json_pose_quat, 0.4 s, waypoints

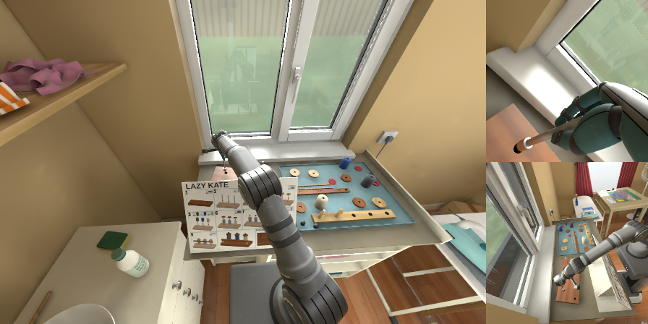R 648 213 149, 0 0 -100, 100 -5 0, 3, tips 12 32 104, 18 48 105, 3 45 104. Base. Camera 22 154 716, 72 -5 -69, -6 -100 0
{"arm": {"position": [0.648, 0.213, 0.149], "rotation": [0.001, 0.726, 0.688, -0.001], "gripper": 0.003, "thumb": [0.012, 0.032, 0.104], "index": [0.018, 0.048, 0.105], "middle": [0.003, 0.045, 0.104]}, "base": [0.000, 0.000, 0.000]}

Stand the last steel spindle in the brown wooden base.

{"arm": {"position": [0.647, 0.212, 0.137], "rotation": [0.007, 0.726, 0.688, 0.004], "gripper": 0.000, "thumb": [0.014, 0.037, 0.102], "index": [0.017, 0.042, 0.103]}}
